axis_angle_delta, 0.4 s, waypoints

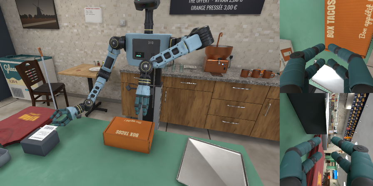R 587 -425 856, 91 -41 -7, 6 -3 100, 20, tips 18 -18 131, 19 18 131, -19 18 131, -19 -18 131. L 537 93 987, 38 2 -93, -93 -5 -38, 5, tips 19 10 131, 19 -10 131, -19 -10 131, -19 10 131. Base. Camera 1120 253 1364, -88 -25 -41, -29 96 2

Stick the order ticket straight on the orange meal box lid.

right position: 4.0 0.4 0.0; gripper: 2.0; thumb: 0.0 0.0 -0.1; index: 0.0 0.1 0.0; middle: 0.0 0.0 0.0; ring: 0.0 0.0 0.0
left position: 0.0 0.0 0.0; gripper: 0.5; thumb: 0.0 0.0 0.0; index: 0.0 0.0 0.0; middle: 0.0 0.0 0.1; ring: 0.0 0.0 0.0
base: 0.0 0.0 0.0
